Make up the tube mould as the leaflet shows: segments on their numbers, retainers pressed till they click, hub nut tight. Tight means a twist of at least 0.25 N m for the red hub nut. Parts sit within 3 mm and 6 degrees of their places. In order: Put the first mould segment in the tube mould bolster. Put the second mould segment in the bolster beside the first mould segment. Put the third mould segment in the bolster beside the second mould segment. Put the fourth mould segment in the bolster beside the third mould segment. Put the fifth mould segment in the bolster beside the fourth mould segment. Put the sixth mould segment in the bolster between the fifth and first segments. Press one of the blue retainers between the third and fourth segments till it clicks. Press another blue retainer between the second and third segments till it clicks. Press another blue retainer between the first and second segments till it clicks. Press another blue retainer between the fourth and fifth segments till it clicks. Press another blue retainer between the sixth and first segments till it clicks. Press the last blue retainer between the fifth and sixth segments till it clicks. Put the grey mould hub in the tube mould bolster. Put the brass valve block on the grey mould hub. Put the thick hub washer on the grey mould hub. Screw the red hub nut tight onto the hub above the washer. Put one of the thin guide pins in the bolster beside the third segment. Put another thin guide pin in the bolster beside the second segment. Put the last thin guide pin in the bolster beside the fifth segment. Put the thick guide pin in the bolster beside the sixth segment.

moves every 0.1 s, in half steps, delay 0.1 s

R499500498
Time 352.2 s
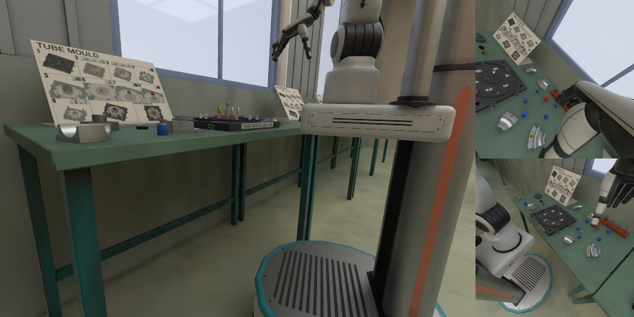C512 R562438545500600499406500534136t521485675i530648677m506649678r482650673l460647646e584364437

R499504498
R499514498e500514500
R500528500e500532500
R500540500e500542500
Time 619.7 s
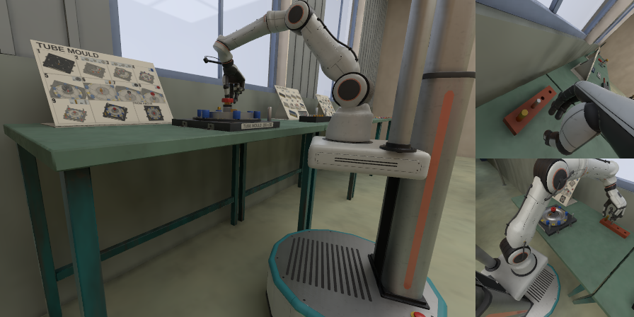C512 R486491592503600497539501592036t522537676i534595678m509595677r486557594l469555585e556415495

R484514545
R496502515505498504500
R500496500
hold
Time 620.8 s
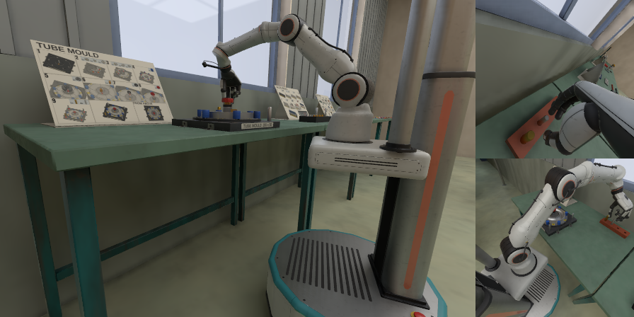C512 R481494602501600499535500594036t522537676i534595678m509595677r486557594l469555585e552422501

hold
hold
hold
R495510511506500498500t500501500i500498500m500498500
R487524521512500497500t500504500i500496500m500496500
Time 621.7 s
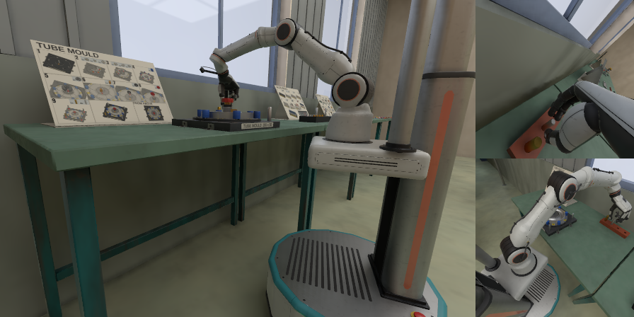C512 R479500606503600505534494594028t522541676i534591678m509591677r486557594l469555585e549426503

Rt499503500i500495500m500496500
Rt499503500i500495500m500496500
Rt500503500i500495500m500496500
Rt500503500i500495500m500496500
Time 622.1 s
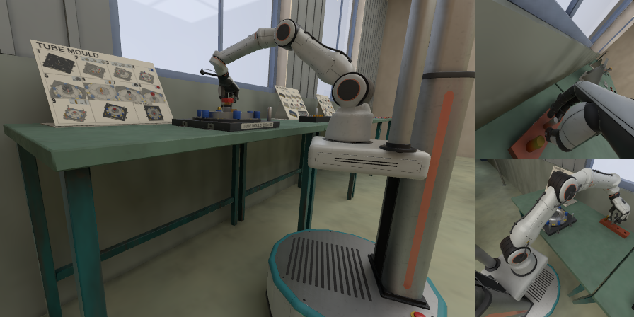C512 R479502606503600505534494594020t521544676i534585678m509586678r486557594l469555585e549426503

Rt500503500i500495500m500496500
Rt500503500i500495500m500496500
Rt500504500i500495500m500496500
Ri500495500m500495500
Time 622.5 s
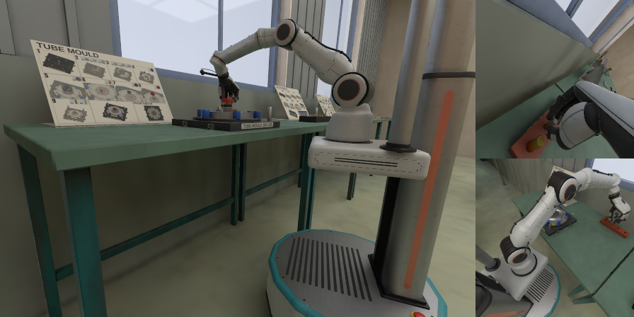C512 R479502606503600505534494594010t521548676i534579678m509581678r486557594l469555585e549426503

Rt499500500i499499500m499500500
Rt501506498i498497498m499498498r500501498l501501498
R502496499t501513496i498495497m499495497r500500496l501501496
R501488497t502517495i498492497m500493497r500500496
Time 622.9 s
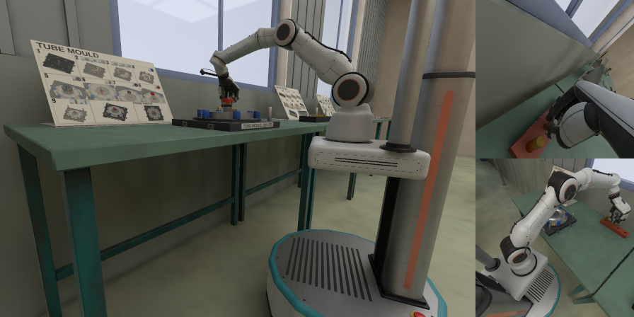C512 R479502606503600505535494594008t521549676i533577678m509579678r486557594l470555585e549426503

R502460492t501510497i499495498m500495498r500500496l501501496
R501434480i499494498r500500496l501501496
R500436440t501511497i499493498m500494497r500500496
R498454397t501512496m500493497r500501496l500501497
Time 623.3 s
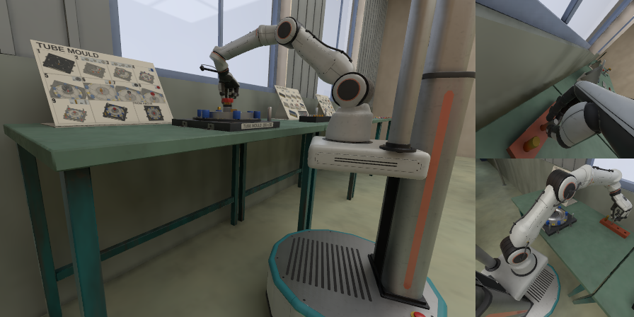C512 R479495605503600506535494594005t521551676i534576678m509579678r486557588l470557579e550423501

R494466378t501514496r500501496l500501497
R493472376t501515495i498493497m499492496r500501496l500501497
R491478378499500498500t501516495i498492497m499491496r500501496l500501497
R489480377l500501497
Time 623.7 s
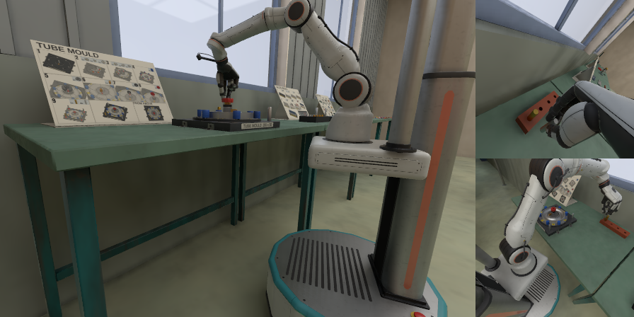C512 R478487581502600507534493594004t521551676i534575678m509579678r486558583l470558575e556411487

R484480378r499502498
R481482377
R478484379
R475486379m500490496r500502499
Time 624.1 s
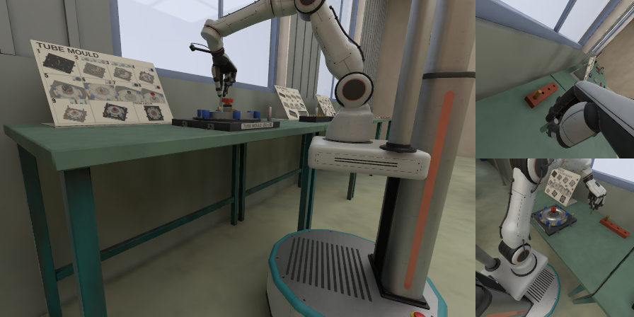C512 R474482554502600508534492594003t521552676i534574678m509579678r486559580l469559572e561405476

R471490377
R468490379
R463492382
R460496382
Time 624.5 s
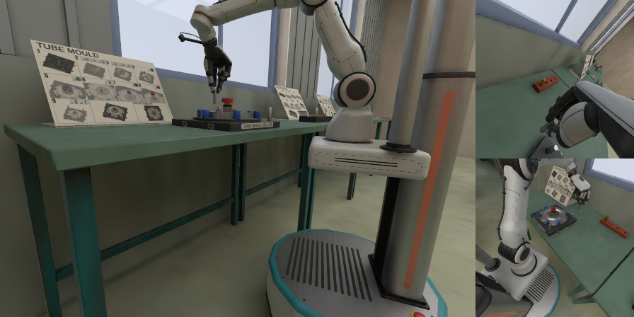C512 R468480528503600508534492594003t521552676i534574678m509579678r486561579l469559572e561404468

R457500384
R454502383
R452508387
R449516390
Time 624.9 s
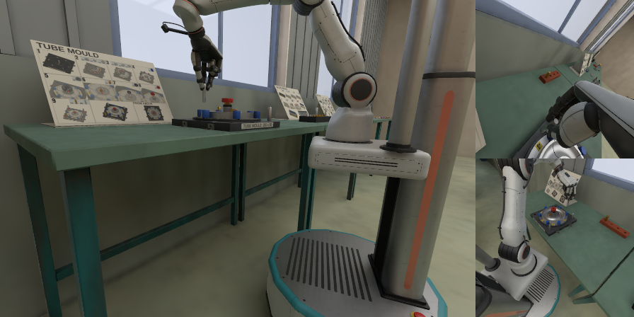C512 R459479503503600508534492593003t521552676i534574678m509579678r486561579l469559572e554408461

R446530396
R450542409
R464554437
R481558465
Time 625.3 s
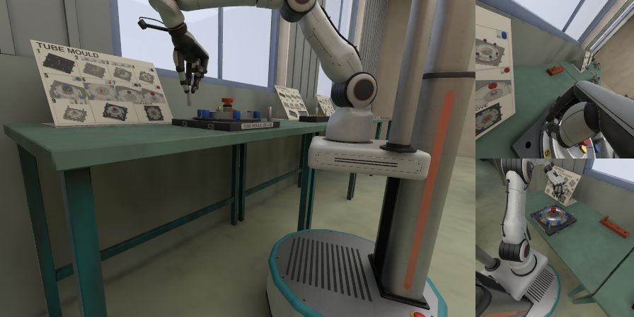C512 R447485480504600508535491593003t521552676i534574678m509579678r486561579l469559572e542417453

R492538488
hold
hold
R503498501
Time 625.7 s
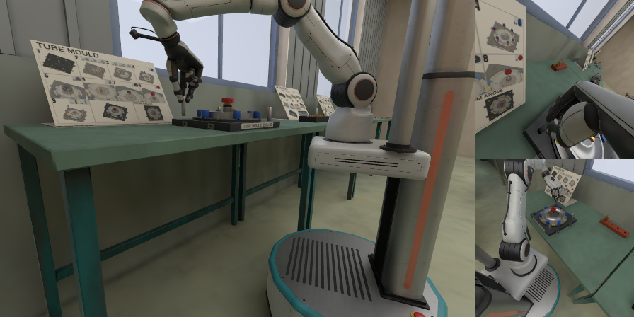C512 R444494475504600507534492594003t521552676i534574678m509579678r486561579l469559572e538420451

hold
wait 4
R502496503
R503496505
R504498502
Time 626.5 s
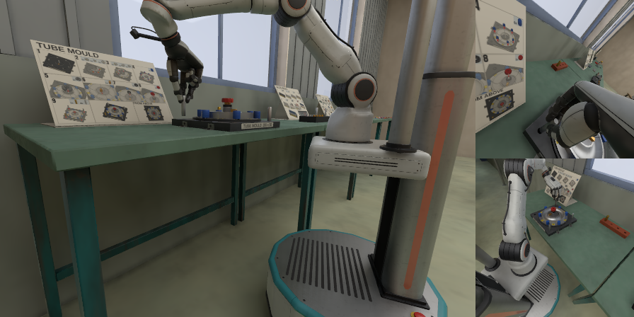C512 R444494475503600507534493594003t521552676i534574678m509579678r486561579l469559572e538420451

Rt502515496i498494498m499489495
hold
hold
R502504503496500498500
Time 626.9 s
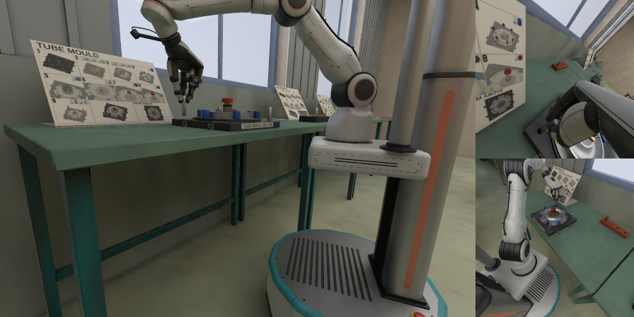C512 R444494475503600507534493594004t522551676i534574678m509578678r486561579l469559572e538420451

R502510506495500496500
R502512506
R503510501499500498500
R503508501
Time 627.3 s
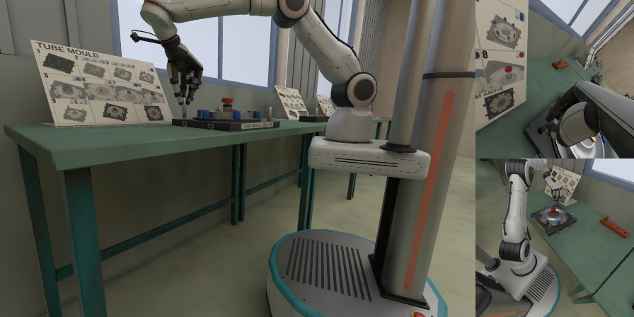C512 R444496476505600504534494594004t522551676i534574678m509578678r486561579l469559572e537421452

R501506502
R503508501
R503510501
hold
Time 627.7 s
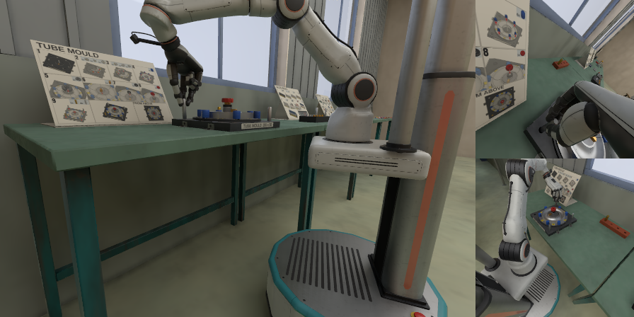C512 R444497476506600504534494594003t522551676i534574678m509578678r486561579l469559572e537421452

hold
R504500502
R504492502
R504486502
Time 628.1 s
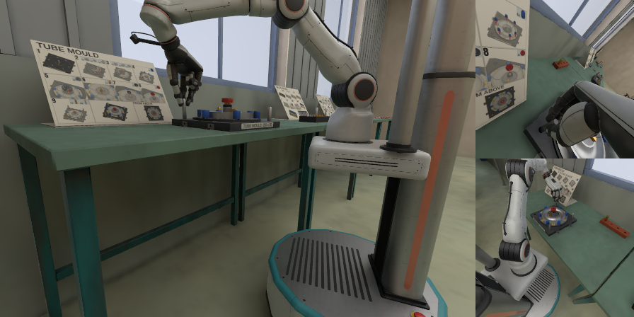C512 R445497476506600504534494594003t522551676i534574678m509578678r486561579l469559572e537421452

R503478501
R503482501t500516494
hold
hold
